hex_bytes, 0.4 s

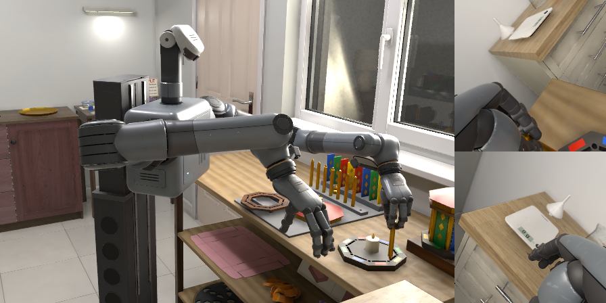R 174 439 908, 0 100 0, 66 0 -75, 96, tips 17 -13 122, 29 106 123, 6 107 125, -18 107 121. L 468 530 1193, 6 100 -4, -13 5 99, 2, tips 17 -36 123, 24 -52 124, 6 -57 124, -13 -42 57. Base. Camera 665, 1 27 96, 100 -2 0

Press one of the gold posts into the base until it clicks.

80080080080080080000080080080080080080080080080080080080080C8038A57F881B7FFFFF800800800800800800800800800800800800800800800
